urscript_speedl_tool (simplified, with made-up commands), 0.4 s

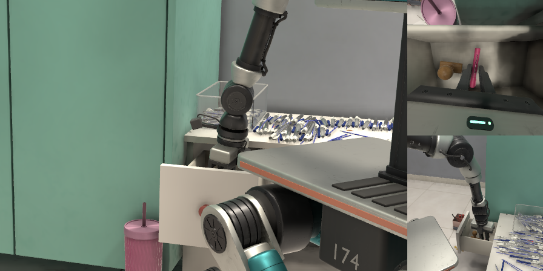R 56 505 1493, -10 99 12, 39 -7 92, 23. Camera 753, 1 22 98, 100 -3 0

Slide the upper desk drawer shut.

speedl(in_tool([0.025, -0.015, -0.198, -0.04, 0.00, -0.03]), a=5)
rq_move(213)
